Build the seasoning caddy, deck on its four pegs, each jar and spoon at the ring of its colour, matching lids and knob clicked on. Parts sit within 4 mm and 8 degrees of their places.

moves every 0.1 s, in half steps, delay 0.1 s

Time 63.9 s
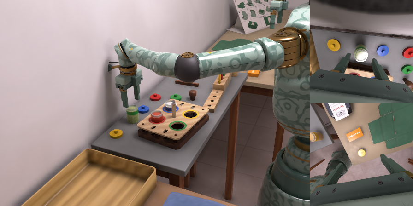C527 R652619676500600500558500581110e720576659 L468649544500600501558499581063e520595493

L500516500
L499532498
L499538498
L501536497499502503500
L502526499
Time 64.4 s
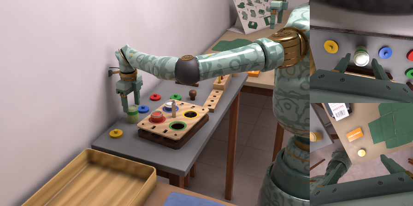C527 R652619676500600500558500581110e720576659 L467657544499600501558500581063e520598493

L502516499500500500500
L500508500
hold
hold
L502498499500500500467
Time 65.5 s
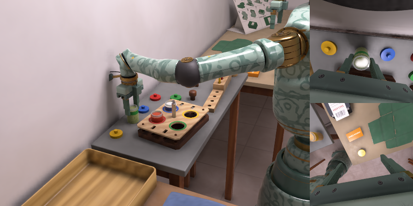C527 R651619676500600500558500581110e720576659 L467658544499600501558500581047e520598493

L512426492
L523410484e503458469
L539412471
L555426460
L570450450
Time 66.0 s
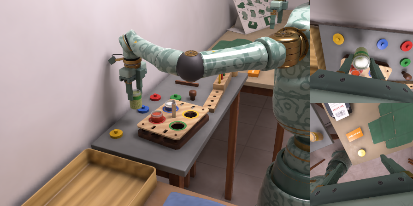C527 R652619676500600500558500581110e720576659 L475637538498600501558500581047e522590482

L578468444
L582484439
L585494437
L586502439
L585510440
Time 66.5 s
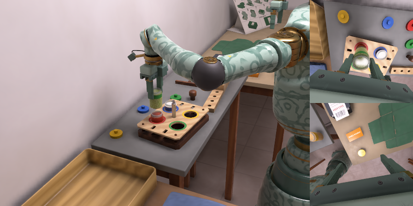C527 R652619676500600500558500581110e720576659 L497634523498600501558500581047e533588460

L578528444
L568544451
L545548467
L521542485
L507524495
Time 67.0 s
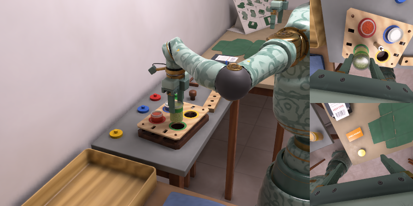C527 R652619676500600500558500581110e721576659 L511644512499600500558500581047e544589448

L502508499
hold
hold
L502502499
L502508499
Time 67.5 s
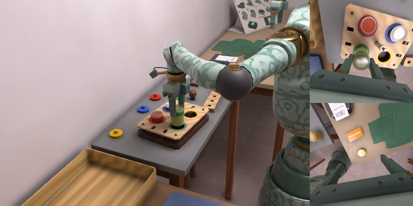C527 R652619676500600500558500581110e720576659 L511645512499600500558500581047e545589448

L501516497
L500526500
L500538500
L500544500
L502540499
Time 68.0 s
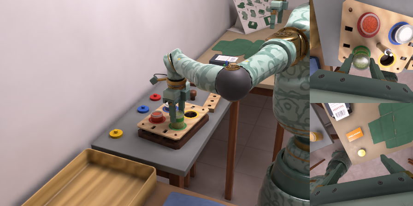C527 R652619676500600500558500581110e720576659 L511654512500600500558500581047e544589448

L502528499
L502514499
hold
hold
hold
L500498500
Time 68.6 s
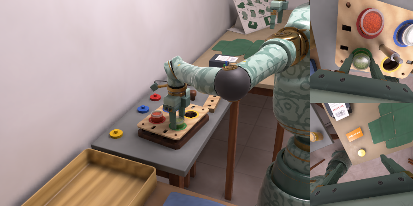C527 R652619676500600500558500581110e720576659 L511658512499600500558500581047e544589448

hold
hold
hold
L500500500500500500513
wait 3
L502490499
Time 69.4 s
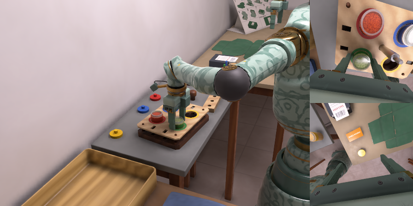C527 R652619676500600500558500581110e720576659 L511658512499600500558500581060e543589449

L503468501
L506442508500502500500
L516420523500504500500
L526416542500508500503
L538432563500512500500
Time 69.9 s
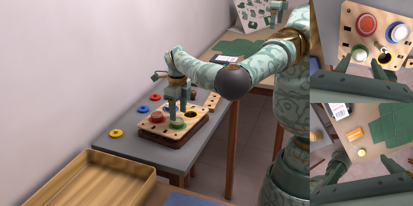C527 R652619676500600500558500581110e720576659 L513644515499600501560500580060e542588450

L548454581500516500500
L555476591500518500500
L556490593502518499500
L557496594502518499500e445502586
L557498594499518498500
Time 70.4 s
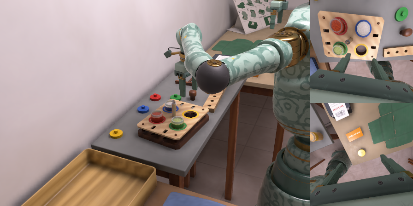C527 R652619676500600500558500581110e720576659 L527636537499600501571500570063e528590468

L556500593500518500500
L556500593502518499500
L556498593502518499500
L559498593502516499500
L557498594502516499500
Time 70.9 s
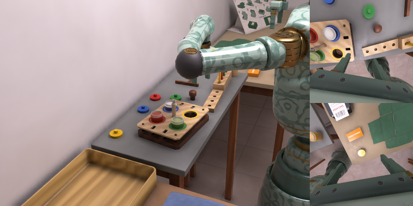C527 R652619676500600500558500581110e720576659 L542636562499600500582501557063e519589497

L557500594502518499500
L556500593502518499500
L556498593502518499500
L557498594503518501500e524504610
L557498594503518501500e532508607
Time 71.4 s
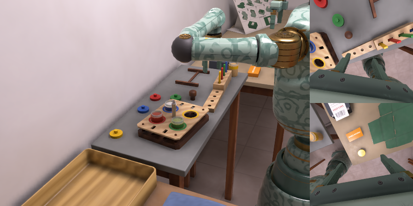C527 R652619676500600500558500581110e720576659 L557635587500600500590500543063e521588528

L555500595502518499500e538508602
L554500594502518499500e546506597
L554498594503518501500e553506592
L556498593503518501500e560508588
L556500593502518499500e567510585
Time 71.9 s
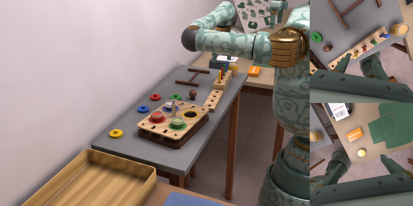C527 R652619676500600500558500581110e720576659 L572635612499600500596501527063e535589554

L555502595502518499500e574512580
L554508594503518501500e581516576
L551522589503516501500
L544544579503514501500
L533562560503512501500
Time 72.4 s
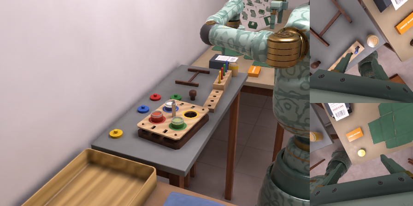C527 R652619676500600500558500581110e720576659 L587638636500600500599500512063e557594574

L518562534
L503548512
L497524502
hold
hold
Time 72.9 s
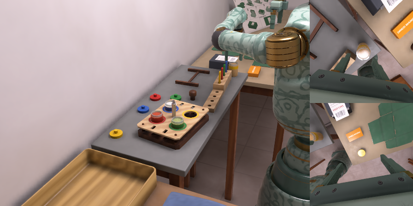C527 R652619676500600500558500581110e720576659 L591650643500600501600500508063e563600576

L500500500
L502504503500502500500
L507516510
L510526515
L507536510
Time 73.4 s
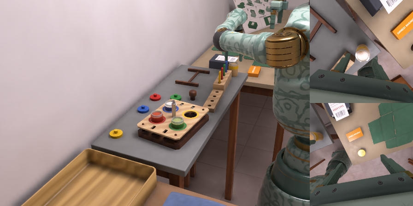C527 R652619676500600500558500581110e720576659 L592653645500600501600500507063e566602577

L502538503
L499530498
L499516498
L501506497499500498500
hold
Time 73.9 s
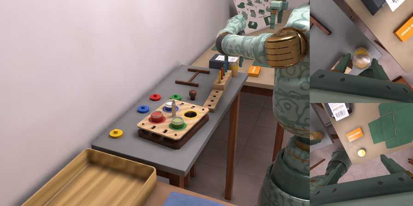C527 R652619676500600500558500581110e720576659 L592660645500600500600500507063e567606577

hold
L500498500500500500467
hold
hold
hold
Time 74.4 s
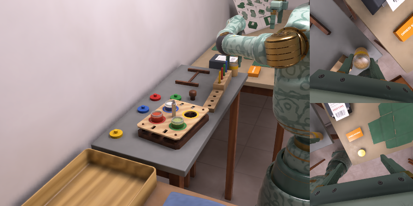C527 R652619676500600500558500581110e720576659 L592660645500600500600500507047e567605577

L502490499
L501466497
L498438497
L495412493
L494396487
L487392477500500500500
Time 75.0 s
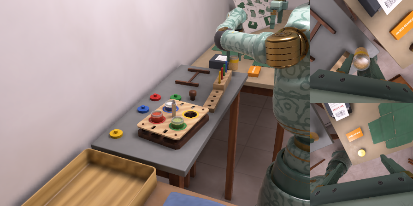C527 R652619676500600500558500581110e720576659 L592645644500600500600500507047e564596577

L481400465
L468414447
L460438430
L451468417
L447494408e418500430
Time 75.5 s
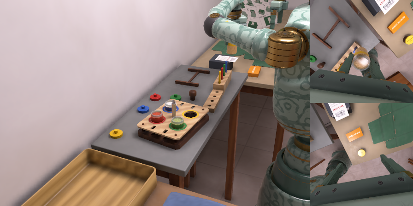C527 R652619676500600500558500581110e721576659 L584623631500600501600500507047e547583567

L445510405e421514423
L445518405
L446520403
L446518403
L446518403e449520407
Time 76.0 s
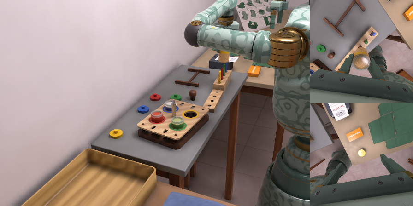C527 R652619676500600500558500581110e721576659 L570627607500600501600500507047e528586545

L446520403e455524402
L446520406e463522399
L445518405e470520392
L445518405
L447518405
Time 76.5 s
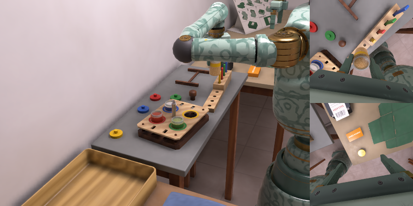C527 R652619676500600500558500581110e721576659 L555632582500600501600500507047e519592517

L447520405
L446518406
L445518405
L446518403
L447518405
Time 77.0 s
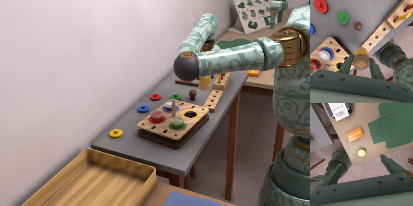C527 R652619676500600500558500581110e721576659 L540637557500600501600500507047e521595485

L446518406
L446520406
L453522416
L466524439
L480524463
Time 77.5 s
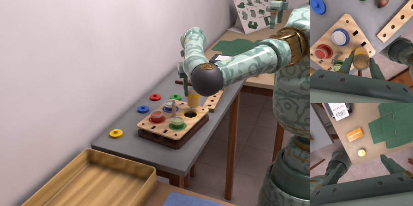C527 R652619676500600500558500581110e721576659 L527643534500600501600500507047e533592461

hold
L498502497
hold
hold
L501502502
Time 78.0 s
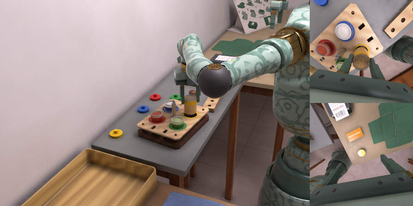C527 R652619676500600500558500581110e721576659 L525645531500600501600500507047e534592459

L501508502
L503518501
L502526499
L502538499
L500546500
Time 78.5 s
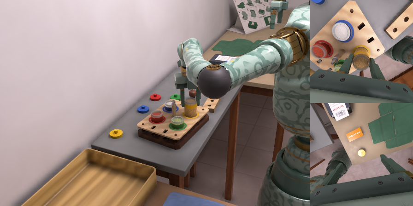C527 R652619676500600500558500581110e720576659 L525651532500600500600500507047e534593459

L500540500
L500526500
L502512499
L502504499
hold
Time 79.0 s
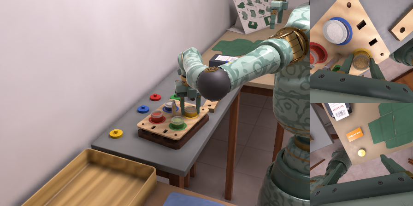C527 R652619676500600500558500581110e721576659 L525658532500600501600500507047e534594460

hold
L500498500
hold
hold
hold
L502500499500500500513
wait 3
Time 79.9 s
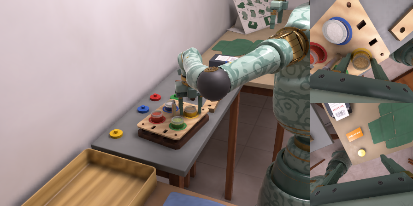C527 R652619676500600500558500581110e720576659 L525658532500600501600500507060e534594460

L500490500
L500466500
L505442507498496501500
L515422521498490501500
L525420541500482500466
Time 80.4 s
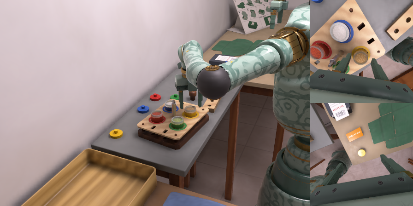C527 R652619676500600500558500581110e720576659 L526647534499600500599501510060e532593461

L534438561500472500500
L545462576500466500500
L548484581500464500500
L550496580500464500500
L548502578502464499500
